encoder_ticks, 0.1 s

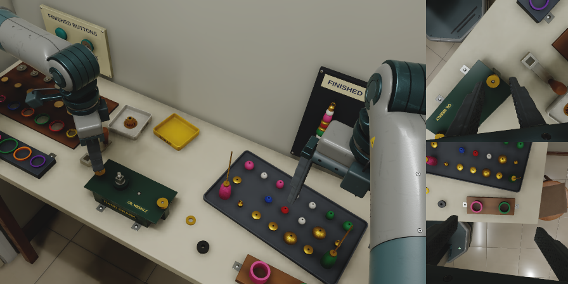R joints 143 58 -115 86 -64 113 -153, 523 -475 292, 0 0 -100, 0 -100 0, 128. L joints 105 23 -84 114 108 -95 -121, 480 36 100, -1 0 -100, 56 83 -1, 42. Torso joints 559. Camera 136 -456 822, 57 32 -76, 55 -83 7
3675,2704,740,3023,1315,3332,309,128,3244,2305,1088,3344,3275,972,672,42,559

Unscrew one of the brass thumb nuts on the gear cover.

3675,2704,740,3023,1316,3332,309,128,3201,2292,1132,3350,3247,938,304,42,559
